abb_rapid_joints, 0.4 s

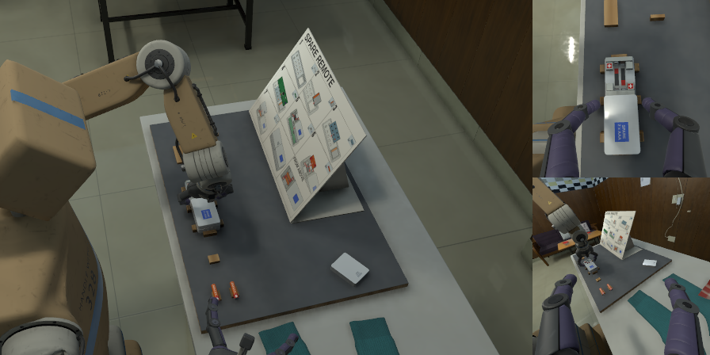R joints 11 68 14 142 -49 10 -167, 358 -196 1061, 49 82 -31, 80 -56 -21, 126, tips 0 -74 146, 0 74 147. L joints 119 2 -135 104 -71 18 0, 371 270 862, -1 47 -88, 100 1 0, 62, tips 0 39 146, 0 -39 146. Torso joints 438. Base. Camera 176 -723 2006, 23 65 -73, 96 -28 5
T_ROB_R: MoveAbsJ [10.6,68.0,14.2,142.1,-48.8,9.8,-166.7], vmax, fine, tool0;
T_ROB_R: g_MoveTo 126.1;
T_ROB_R: Set_thumb [0.0,-74.4,146.1];
T_ROB_R: Set_index [0.0,73.6,146.7];
T_ROB_L: MoveAbsJ [118.7,2.2,-134.9,104.1,-71.4,18.4,-0.3], vmax, fine, tool0;
T_ROB_L: g_MoveTo 61.7;
T_ROB_L: Set_thumb [0.0,39.3,146.0];
T_ROB_L: Set_index [0.0,-39.0,146.4];
Set_torso [437.5];
Set_base [0.0,0.0,0.0];

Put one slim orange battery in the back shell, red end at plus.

T_ROB_L: MoveAbsJ [124.4,8.4,-129.0,107.7,-72.1,22.1,11.8], vmax, fine, tool0;
T_ROB_L: g_MoveTo 27.6;
T_ROB_L: Set_thumb [0.0,19.9,146.2];
T_ROB_L: Set_index [0.0,-20.4,146.5];
